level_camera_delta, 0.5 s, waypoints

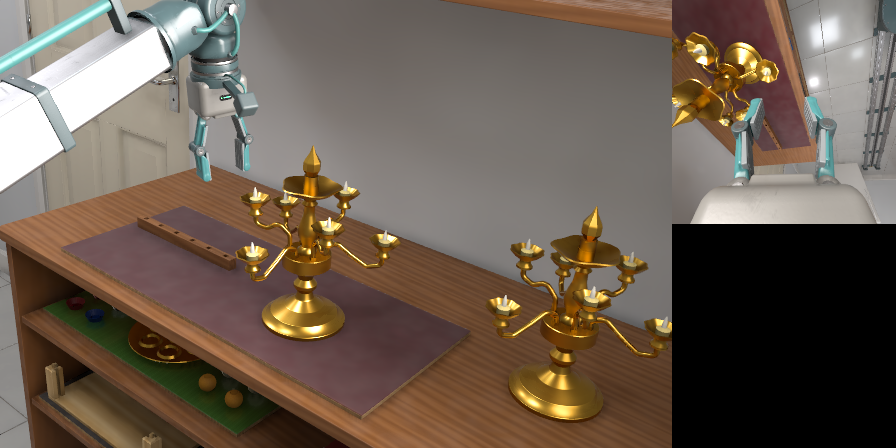R -138 376 1025, 7 99 8, -82 10 -56, 50. Base. Camera 721, 3 41 91, 100 -7 0

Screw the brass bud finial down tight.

done
